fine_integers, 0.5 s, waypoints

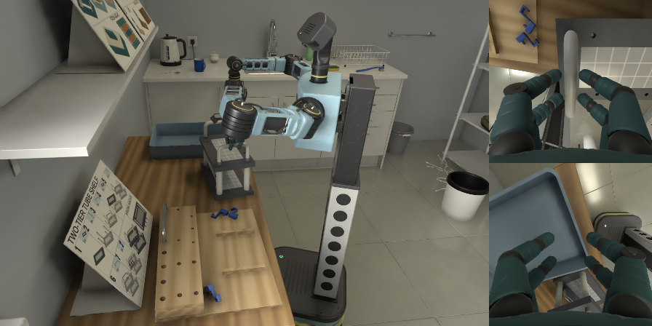R 478 -339 214, 0 0 -100, -100 0 0, 39, tips 18 -28 131, 19 28 131, -19 27 131, -19 -28 131. L 344 147 244, 0 0 -100, 53 -85 0, 21, tips 19 18 131, 19 -19 131, -19 -18 131, -19 18 131. Base. Camera 13 1340 859, 20 -85 -49, -97 -24 2
47763,-33943,21355,-22242,22170,82,3927,1842,-2771,13124,1857,2776,13098,-1857,2744,13102,-1857,-2785,13098,34391,14689,24384,-30184,-8615,-85,2073,1876,1815,13055,1857,-1878,13098,-1857,-1829,13068,-1857,1812,13058,0,0,0

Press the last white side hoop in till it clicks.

47753,-33928,21365,-22236,22166,93,3949,1842,-2769,13127,1857,2814,13104,-1857,2781,13108,-1857,-2774,13104,34426,14819,26077,-30185,-8615,-90,1665,1876,1522,13054,1857,-1448,13101,-1857,-1529,13070,-1857,1561,13062,-15,20,3
